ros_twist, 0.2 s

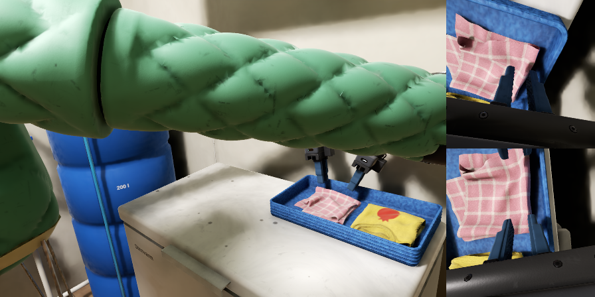R 922 -298 69, -12 37 -92, 99 7 -10, 22. L 929 -194 63, -12 -19 -97, 99 0 -13, 19. Base. Camera 54 -635 504, 66 68 -31, 69 -72 -10

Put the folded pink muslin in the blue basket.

right_twist: {linear: {x: -0.041, y: -0.005, z: 0.082}, angular: {x: -0.10, y: -0.18, z: 0.34}}
right_gripper: {position: 0.026}
left_twist: {linear: {x: -0.012, y: 0.036, z: 0.058}, angular: {x: -0.09, y: -0.12, z: 0.00}}
left_gripper: {position: 0.025}
cmd_vel: {linear: {x: 0.000, y: 0.000}, angular: {z: 0.00}}
